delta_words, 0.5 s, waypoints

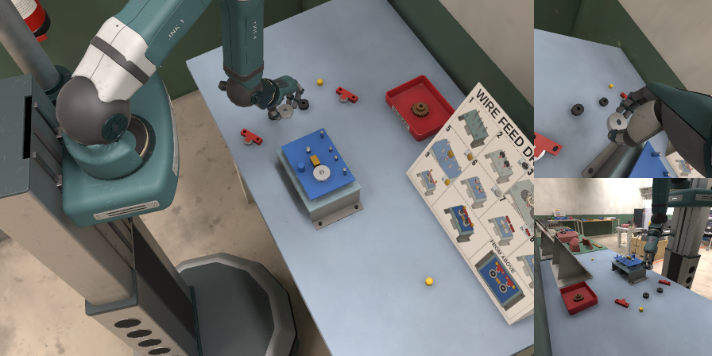R -97 1168 870, 1 100 0, 68 -1 73, 33, tips 15 22 124, 24 70 125, 6 70 125. Base. Camera 2138, -10 86 50, 99 12 0

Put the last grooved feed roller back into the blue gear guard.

R right 45 up 40 near 95 cw 15 close 15t501513498i499494499m500495499 B500500500
